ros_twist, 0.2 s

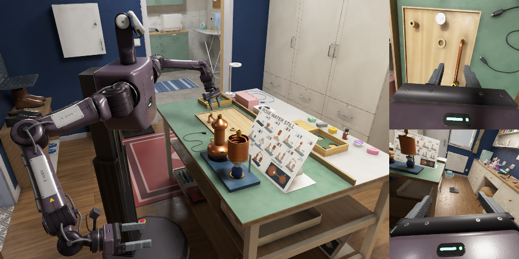R 226 -540 964, 90 40 -18, 44 -84 32, 110. L 400 546 956, 29 -3 -96, -83 -51 -24, 45. Base. Camera 476 -1133 1634, -12 89 -45, 99 12 -3

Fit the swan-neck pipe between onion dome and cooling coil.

right_twist: {linear: {x: 0.000, y: 0.000, z: 0.000}, angular: {x: 0.00, y: 0.00, z: 0.00}}
right_gripper: {position: 0.110}
left_twist: {linear: {x: -0.087, y: 0.128, z: -0.149}, angular: {x: 0.15, y: -0.03, z: -0.18}}
left_gripper: {position: 0.045}
cmd_vel: {linear: {x: 0.000, y: 0.000}, angular: {z: 0.00}}
